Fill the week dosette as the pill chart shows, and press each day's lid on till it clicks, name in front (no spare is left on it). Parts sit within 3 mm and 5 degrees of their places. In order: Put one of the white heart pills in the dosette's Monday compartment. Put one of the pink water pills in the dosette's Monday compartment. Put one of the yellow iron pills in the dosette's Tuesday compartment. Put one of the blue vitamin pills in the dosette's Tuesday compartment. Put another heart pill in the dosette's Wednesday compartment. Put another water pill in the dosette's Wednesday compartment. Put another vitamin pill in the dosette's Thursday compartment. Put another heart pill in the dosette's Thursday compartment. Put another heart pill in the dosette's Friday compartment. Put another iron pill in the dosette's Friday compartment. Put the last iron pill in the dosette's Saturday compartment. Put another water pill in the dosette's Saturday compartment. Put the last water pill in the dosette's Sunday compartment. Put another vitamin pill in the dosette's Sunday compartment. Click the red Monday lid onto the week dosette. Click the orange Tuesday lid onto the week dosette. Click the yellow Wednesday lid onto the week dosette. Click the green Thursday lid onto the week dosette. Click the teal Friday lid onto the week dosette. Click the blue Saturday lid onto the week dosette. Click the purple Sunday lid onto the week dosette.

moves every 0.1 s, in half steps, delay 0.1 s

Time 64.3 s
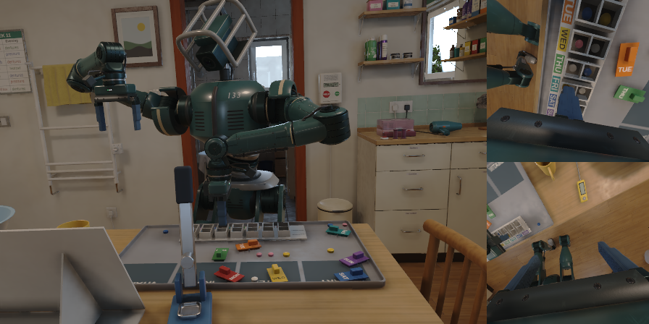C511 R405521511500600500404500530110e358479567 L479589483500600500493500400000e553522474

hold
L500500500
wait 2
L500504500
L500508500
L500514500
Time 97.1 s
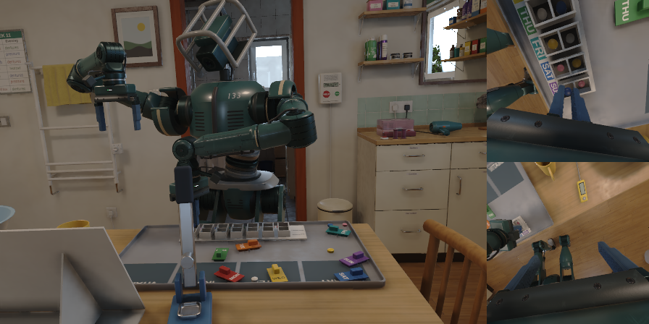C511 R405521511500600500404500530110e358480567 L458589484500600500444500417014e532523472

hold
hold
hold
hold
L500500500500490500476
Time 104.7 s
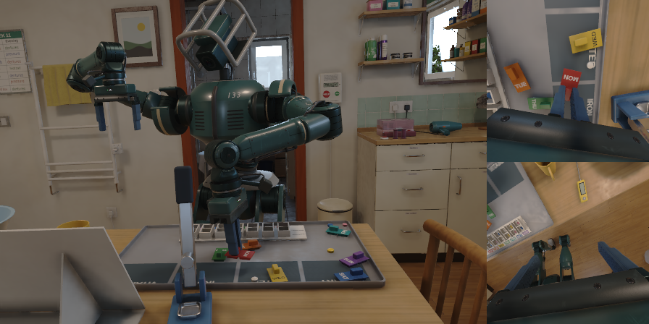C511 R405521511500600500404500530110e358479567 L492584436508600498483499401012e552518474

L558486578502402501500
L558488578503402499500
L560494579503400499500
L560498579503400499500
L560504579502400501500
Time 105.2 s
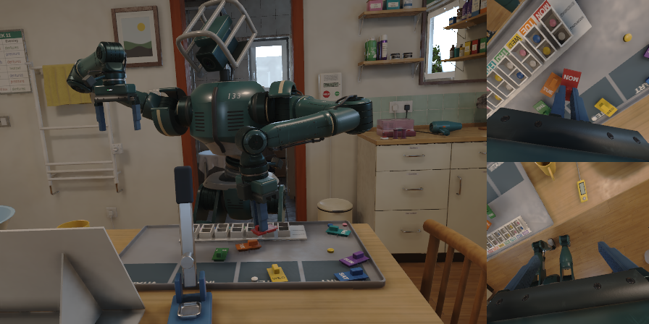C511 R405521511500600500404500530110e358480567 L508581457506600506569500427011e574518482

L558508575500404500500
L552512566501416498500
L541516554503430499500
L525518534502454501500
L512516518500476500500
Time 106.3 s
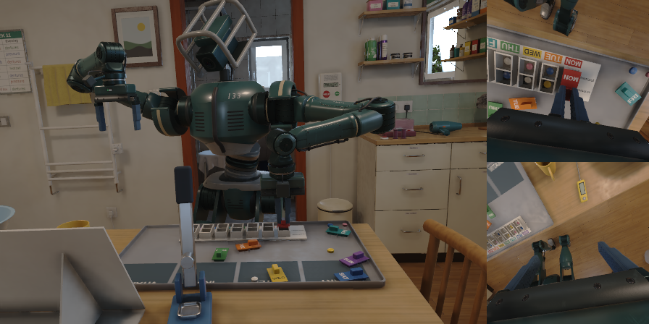C511 R405521511500600500404500530110e358480567 L520586474500600509600500493011e590519494

L500524500502500501500
L500520500
L500516500
L500514500
L500504500
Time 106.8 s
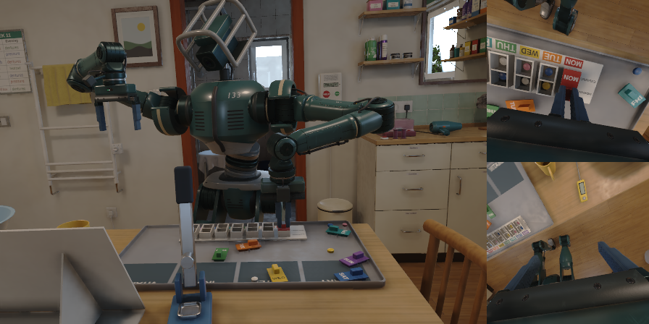C511 R405521512500600500404500530110e358479567 L520588473500600509600500493011e590520493

L500494500
L500492500
L500492500
hold
hold
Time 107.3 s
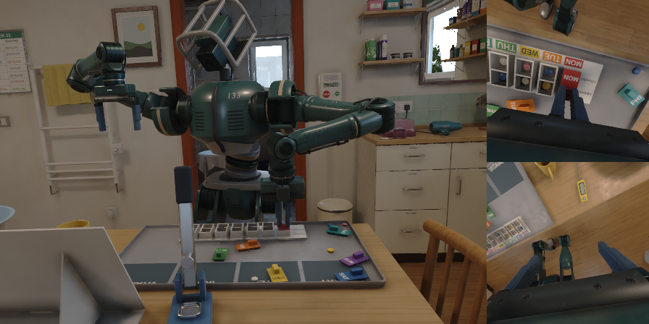C511 R405521511500600500404500530110e358480567 L520588473501600509600500493011e590520493

L500500500
L500502500
L500502500
L500502500500500500513
hold
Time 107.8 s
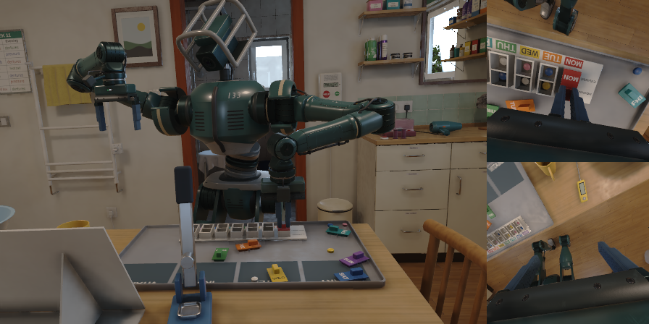C511 R405521511500600500404500530110e358479567 L520588473500600509600500493014e590520494

hold
hold
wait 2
L497486498500512500500
L490474493500526500500
L473470482497546501500
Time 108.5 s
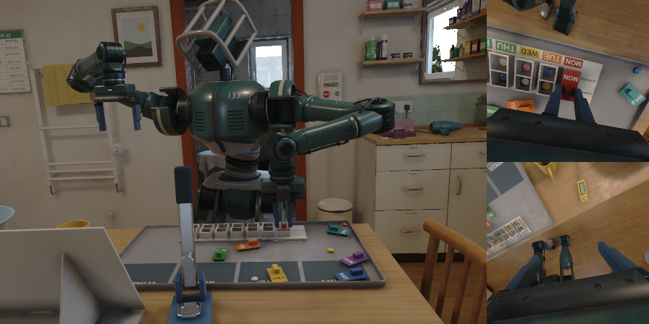C511 R405521511500600500404500530110e358480567 L520586473501600509599501487024e589519493

L459474472494562501500
L449484465494576501500
L444494462495584504500e448494462
L444506462497586505500e446498466
L445516463497584505500e450502471
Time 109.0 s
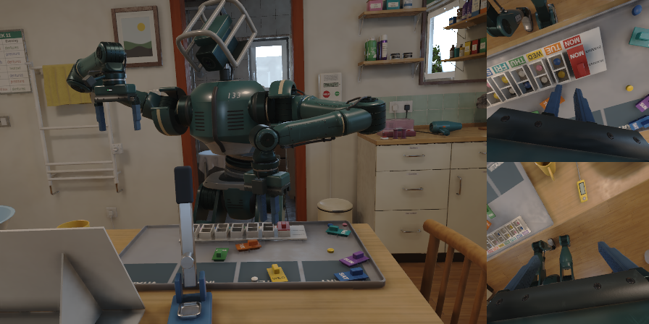C511 R405521511500600500404500530110e358479567 L507582464503600503571501429024e576518483

L454526471497574505500
L469528479497562505500
L482524488498542503500
L493518496499520502500
L498510499499506502500
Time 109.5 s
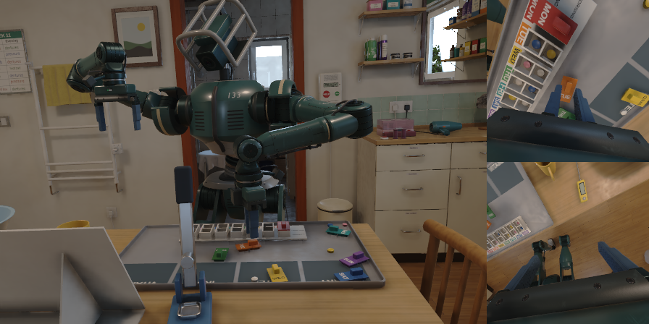C511 R405521511500600500404500530110e358479567 L498588458500600500523500403024e569521480

hold
hold
L500514500
L500528500
L500524500
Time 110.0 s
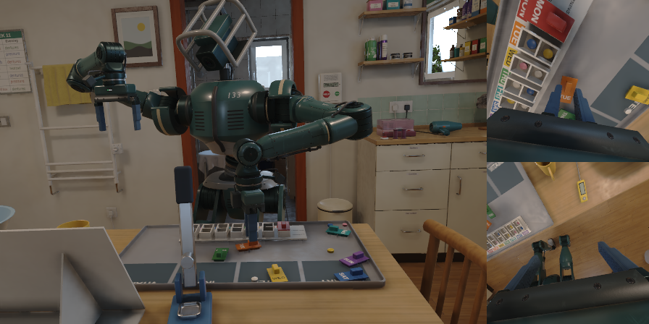C511 R405521511500600500404500530110e358479567 L498591458500600500521500402024e569522480

L500510500
L500504500
L500502500
hold
L500500500500500500476
hold
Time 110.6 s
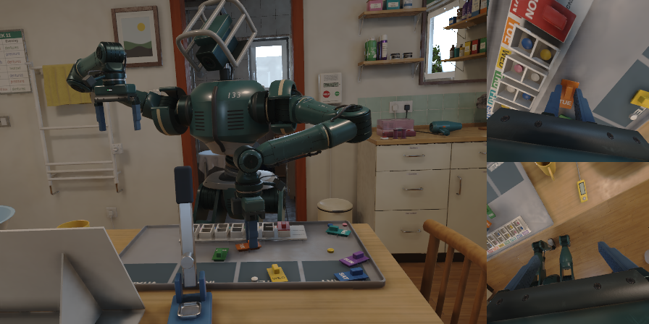C511 R405521511500600500404500530110e358479567 L498593458500600500521500402024e569523480

hold
hold
hold
hold
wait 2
L500490500500514500500
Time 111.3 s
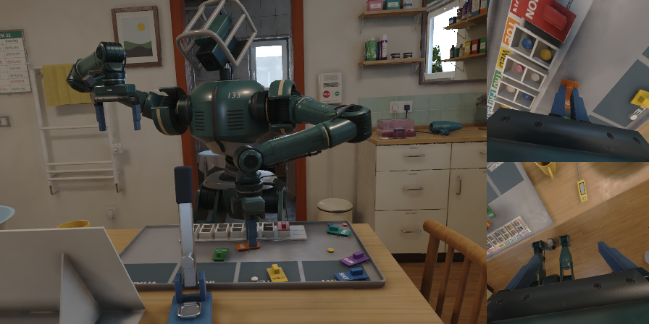C511 R405521511500600500404500530110e358479567 L498593458500600500521500402011e569523480

L503478502500530500500
L506468509500552500500
L510464517500572500500
L516462523500588500500
L521466529501596498500
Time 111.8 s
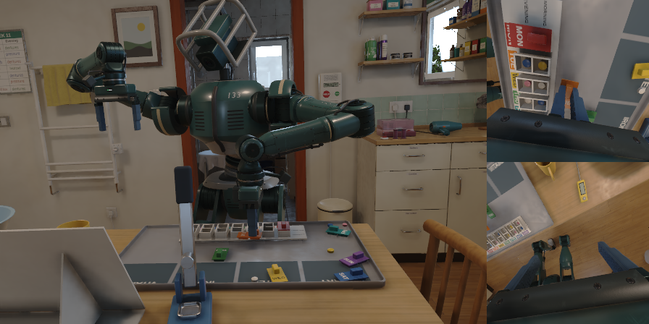C511 R405522511500600500404500530110e358479567 L500585462499600500467499405011e573519481

L525476534501598498500
L527484535501598498500e532486517
L529494539501600498500e529486517
L527502538502598501500
L521514529502586501500
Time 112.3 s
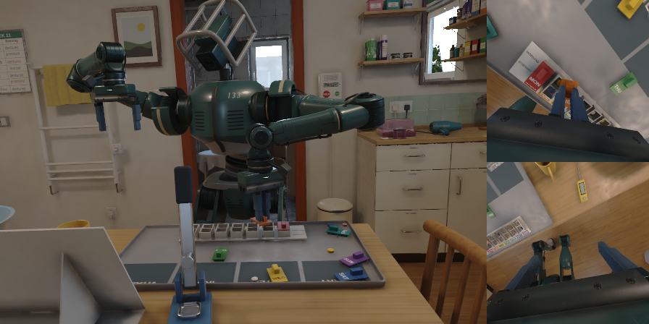C511 R405521511500600500404500530110e358479567 L508582471499600500405499469011e581516486

L515522520500570500500
L508520510501546498500
L502514504501524498500
hold
L500502500500502500500
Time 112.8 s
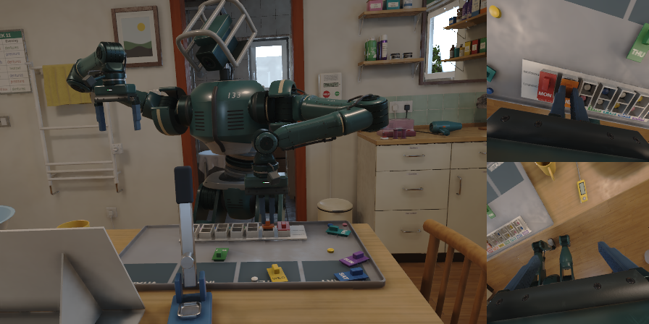C511 R405522511500600500404500530110e358479567 L510586474500600501400500507011e583517487

hold
hold
L500510500
L501518498
L501520498
L500518500
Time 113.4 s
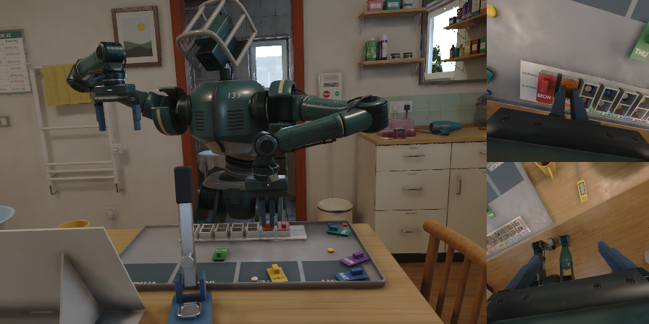C511 R405521511500600500404500530110e358479567 L510588474500600501400500507011e583518487

L501520498
hold
L502506501
L502496501
L502494501
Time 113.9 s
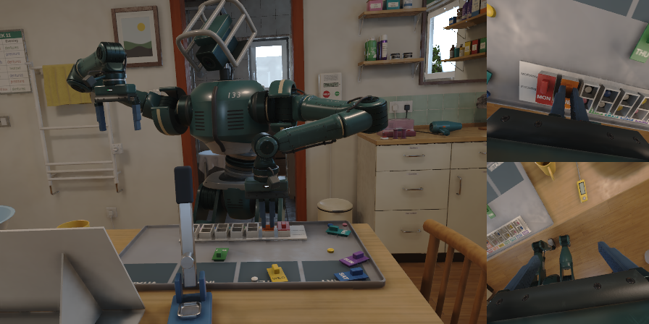C511 R405522511500600500404500530110e358480567 L510588474500600501400500507011e583518487

hold
hold
L499494497
hold
L500492500501502503500
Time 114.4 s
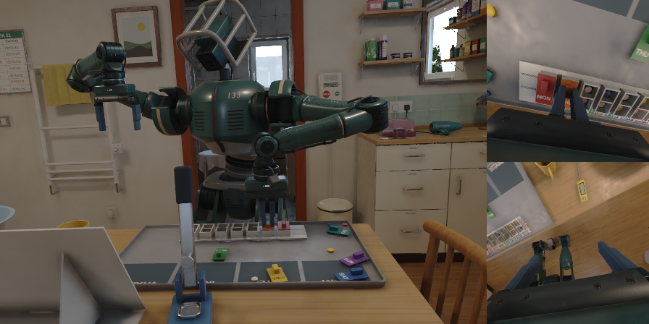C511 R405521511500600500404500530110e358479567 L510588474500600501400500507011e583518487

L500492500499500504500
hold
L500494500500500500500
hold
L500496500500500500500
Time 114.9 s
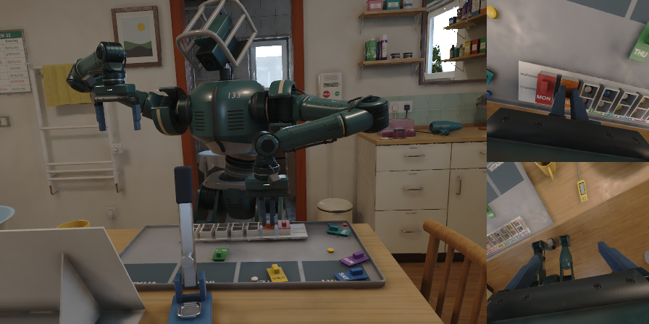C511 R405521511500600500404500530110e358479567 L510587474500600500400500507011e583518488

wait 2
L499502502
L499506502
L499504502
L499502502500500500513
hold
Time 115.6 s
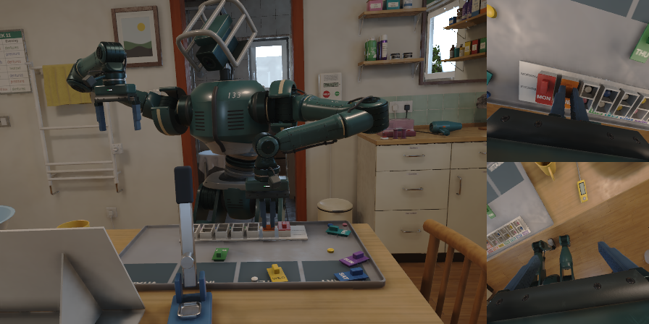C511 R405521511500600500404500530110e358479567 L510588474499600501400499507011e583518488

L500500500
hold
hold
hold
L500482486501498498500
L500466464500496500500
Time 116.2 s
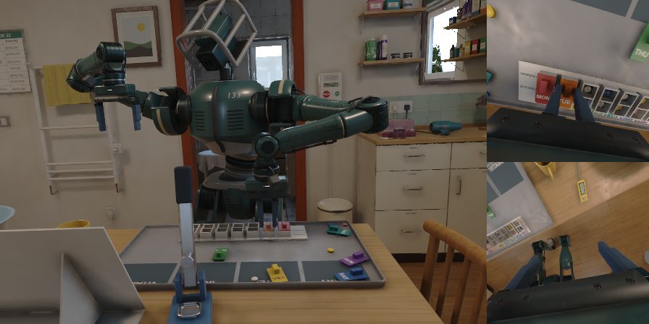C511 R405522511500600500404500530110e358479567 L510586473500600501400500507024e583518487

L500464432500494500500e490476490
L500474403500490500500
L500486386500488500500
L500498382498488499500
L500508379498486499500
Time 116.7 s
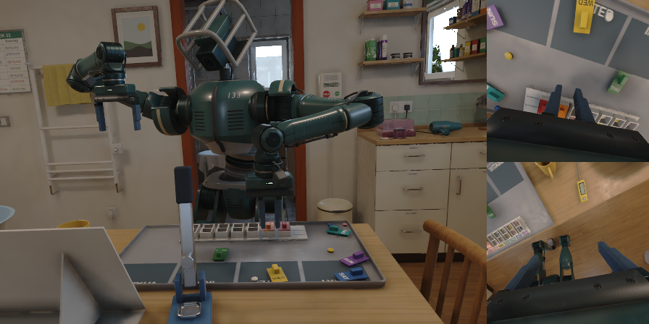C511 R405521511500600500404500530110e358479567 L510581447500600501400500498024e576515483

L499518384498486499500
L500526401497488501500
L501530421497490501500
L502530451
L500526476
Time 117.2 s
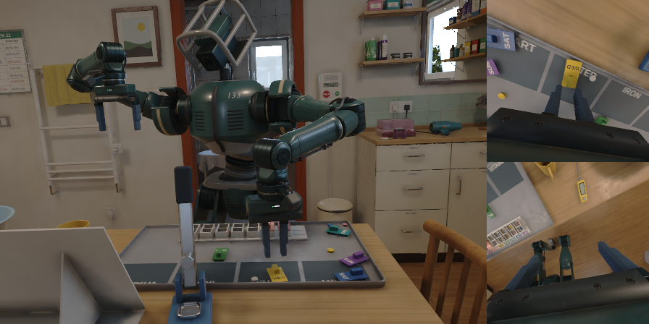C511 R405522511500600500404500530110e358479567 L510587424499600501401499488024e562519476

L501516491
L499506497
L500502500500498500500
hold
L500502500
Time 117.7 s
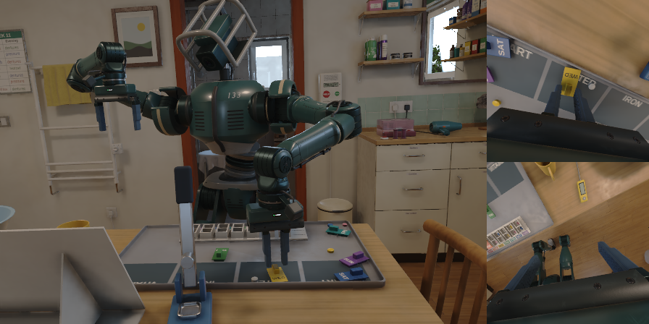C511 R405521511500600500404500530110e358479567 L510589422499600500401500487024e561520476

L500514500
L500526500500498500500
L499524502
L498512499
hold
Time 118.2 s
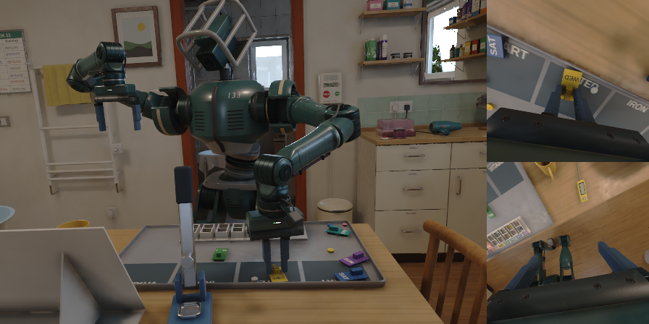C511 R405521511500600500404500530110e358479567 L510593422499600500401500486024e560522476

L500500500
L502500501500500500476
hold
L500500500
hold
hold
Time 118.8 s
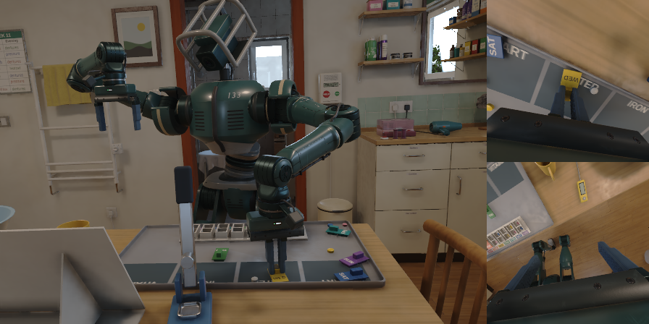C511 R405521511500600500404500530110e358479567 L510593422500600500401500486011e560522476

hold
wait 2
L499486504500486500500
L498472511500470500500
L495462525500450500500
L491462542500430500500e528478509
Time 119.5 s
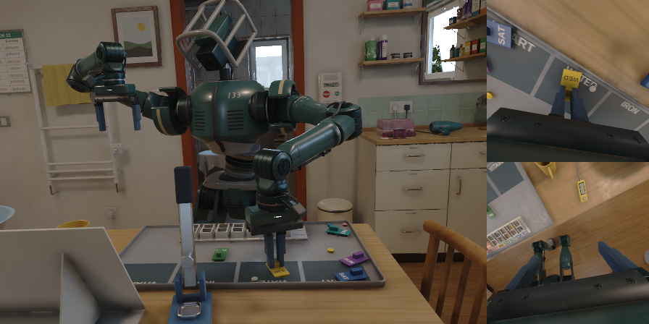C511 R405521511500600500404500530110e358479567 L509588425499600500406500465011e563520477

L491466552500414500500e529478510
L490472558500406500500e529482510
L487478561502402501500e525488510
L488480564502402501500e522494510
L487482566500402500500e522488510
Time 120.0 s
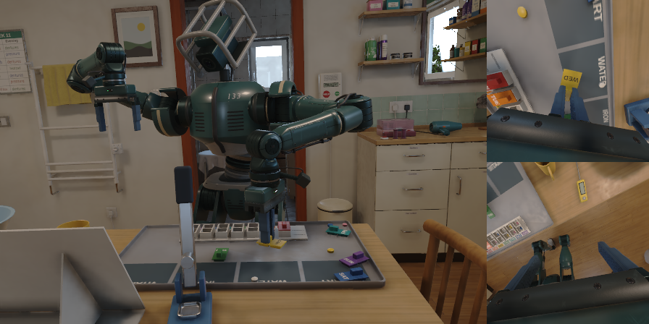C511 R405521511500600500404500530110e358479567 L506581441499600500466500406011e571515480

L487488566500402500500
L488490564502402501500
L487494566502402501500
L487500569500400500500
L487502566500402500500
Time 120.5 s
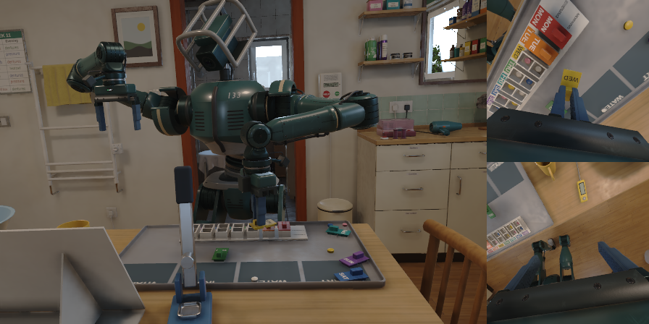C511 R405521511500600500404500530110e358479567 L503579459500600499554500416011e574515482

L487508566502402501500e502502501
L487516561502404501500
L490522551502414501500
L491528538501428498500
L495524521501454498500
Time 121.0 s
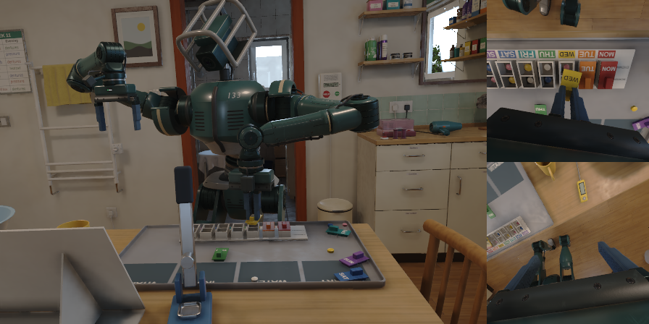C511 R405521511500600500404500530110e358479567 L500583474500600500598500482011e574518482

L499518509500476500500
hold
hold
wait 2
L501510498
L502520497
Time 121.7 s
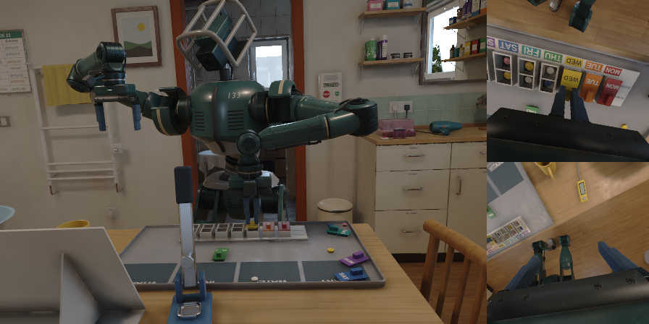C511 R405521511500600500404500530110e358479567 L499586475500600500600500492011e574519482

L503522499
L502518501
L502516501
L501514498
L503504499
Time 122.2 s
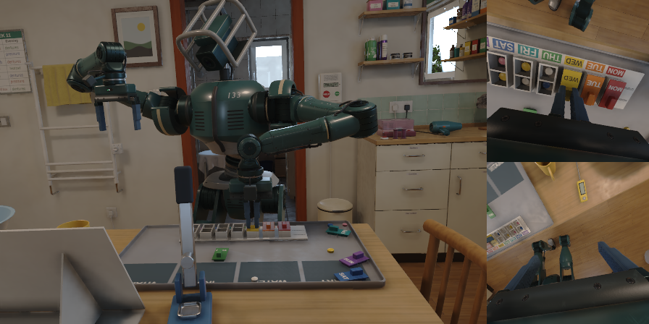C511 R405521512500600500404500530110e358479567 L500588475500600500600500492011e574520482

L503492499
L502490501
L500490500
hold
hold
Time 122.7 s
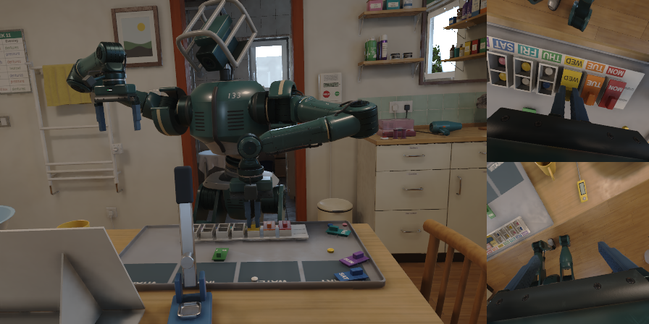C511 R405521511500600500404500530110e358480567 L500588475500600500600500492011e574520482

hold
hold
L499492502502498504500
L499492502501498506500
L500494500501500503500
L500494500501500498500
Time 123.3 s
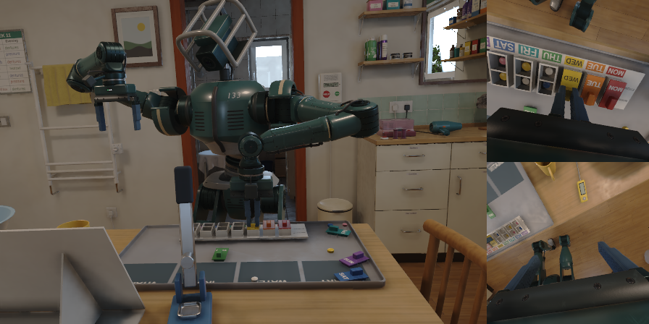C511 R405521511500600500404500530110e358479567 L500587475499600500600501493011e575520482

L497494501501500498500
hold
L500496500
hold
hold
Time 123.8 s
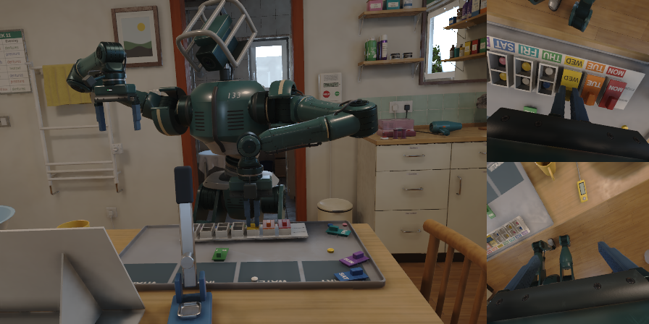C511 R405521511500600500404500530110e358479567 L500587475500600500600500493011e574520482

L499502502
L499506502
L499506502
L502502501500500500513
hold
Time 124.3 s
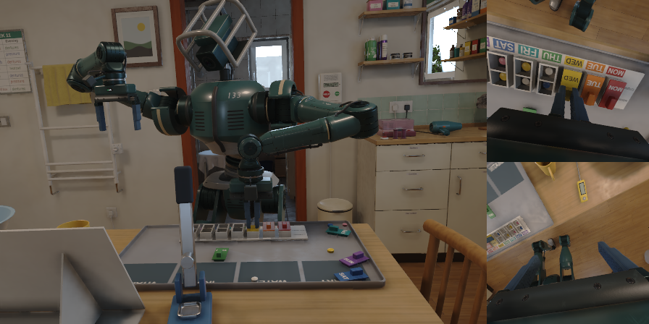C511 R405521511500600500404500530110e358479567 L500588475499600500600501493014e574521482

hold
L500500500
L500500500
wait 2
L492480490e492486494
L482462476500502500500e483474489
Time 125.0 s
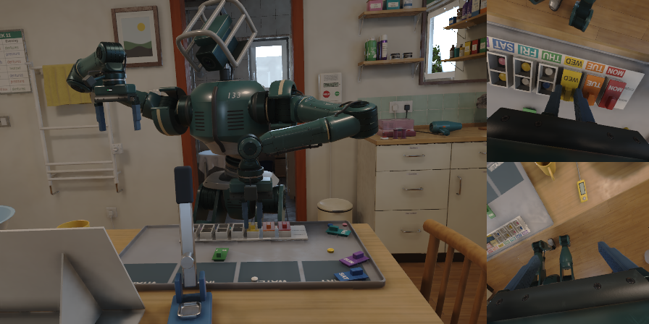C511 R405522511500600500404500530110e358480567 L499587474500600500600501493024e573520481

L463460451e465482481
L446470427500502500500e443490474
L435488415500502500500e424496470
L433506414500504500500
L442524425
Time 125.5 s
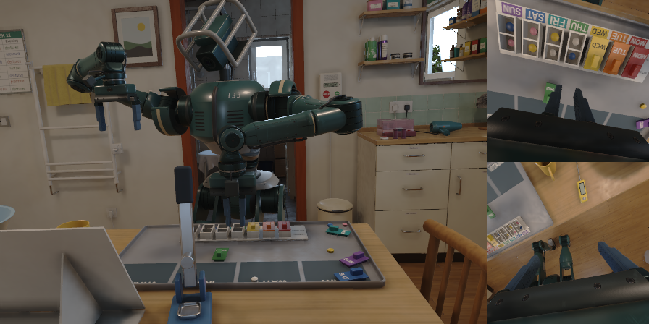C511 R405521511500600500404500530110e358479567 L485581455500600501600500490024e557517475

L457538442
L476538467497502501500
L490530486
L498516496
L501506498
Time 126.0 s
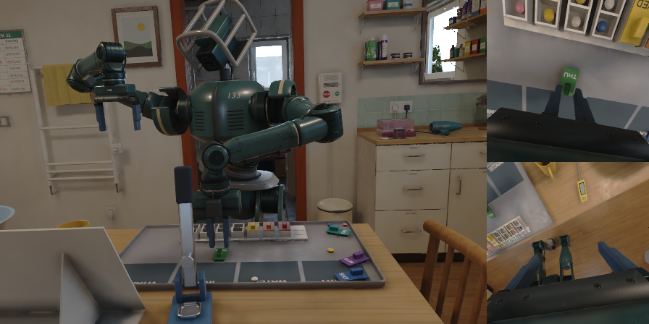C511 R405521511500600500404500530110e358479567 L479589447500600500599500489024e548521473

hold
hold
L500514500
L499528502
L499524502
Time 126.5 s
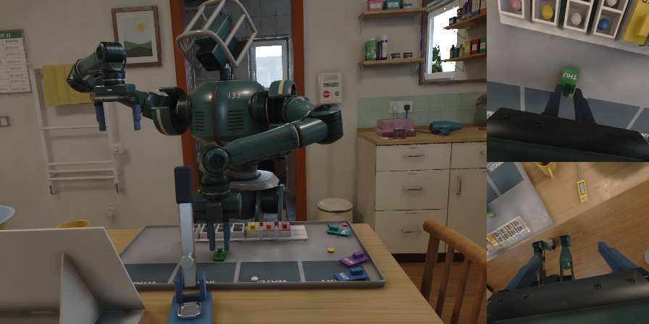C511 R405521511500600500404500530110e358479567 L479592447500600500599500489024e548523473

L500510500
hold
L500502500
L500500500500500500476
L500500500
